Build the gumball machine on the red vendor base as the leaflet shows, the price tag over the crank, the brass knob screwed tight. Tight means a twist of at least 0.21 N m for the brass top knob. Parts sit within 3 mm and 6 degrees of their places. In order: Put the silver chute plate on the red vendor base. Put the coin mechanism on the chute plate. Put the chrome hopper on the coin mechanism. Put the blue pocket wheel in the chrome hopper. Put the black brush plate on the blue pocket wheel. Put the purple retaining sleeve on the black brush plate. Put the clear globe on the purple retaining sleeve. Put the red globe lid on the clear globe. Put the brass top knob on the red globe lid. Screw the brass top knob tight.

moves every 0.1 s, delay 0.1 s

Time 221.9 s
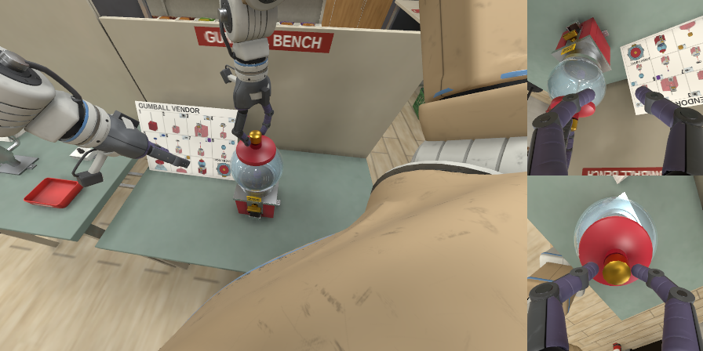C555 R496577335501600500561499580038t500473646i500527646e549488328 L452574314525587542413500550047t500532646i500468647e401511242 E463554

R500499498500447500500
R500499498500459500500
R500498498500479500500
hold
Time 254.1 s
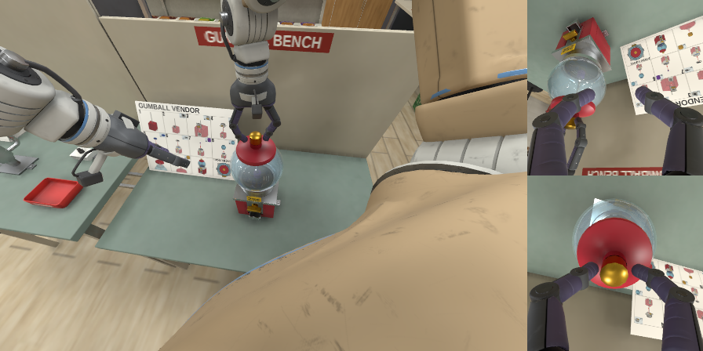C555 R496578335500600500401500484038t500472646i500527646e549491331 L452574314525587542413500550047t500532646i500468647e401511242 E463554

R500499498500484500500
hold
hold
Rt500505500i500495500
hold
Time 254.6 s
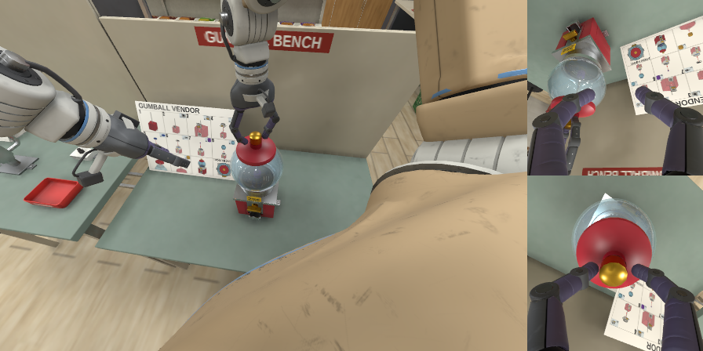C555 R496578335500600500407500463038t500472646i500527646e549491330 L452574314525587542413500550047t500532646i500468647e401511242 E463554

Rt500505500i500495500
Rt500499500i500495500
R500498498t500499500i500495500
Ri500495500
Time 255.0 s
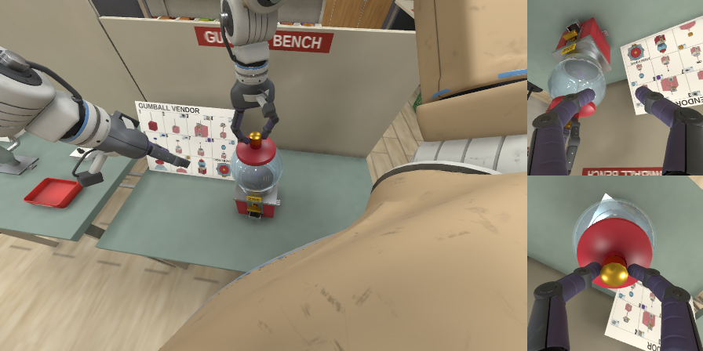C555 R496578335500600500407500463030t500475646i500521647e549491330 L452574314525587542413500550047t500532646i500468647e401511242 E463554

Rt500507498i500493497
Rt500517495i500480492
Rt500525490i500469484
Rt500525489i500466482
R500498498500509500500t500525489i500465482
R500498498500525500500
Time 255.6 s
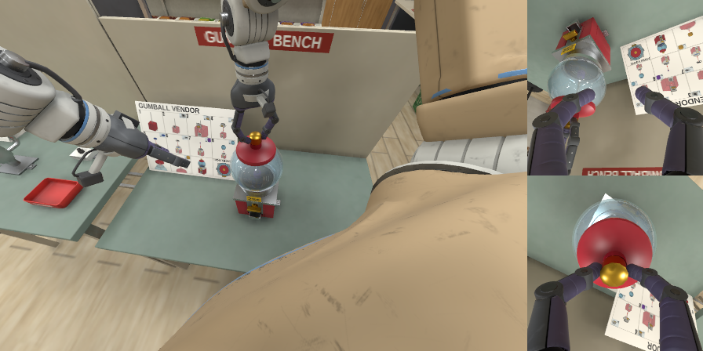C555 R496578335500600500407500464025t500478645i500519646e549491330 L452574314525587542413500550047t500532646i500468647e401511242 E463554

R500498498501527500500
R500498499501516500500
hold
hold
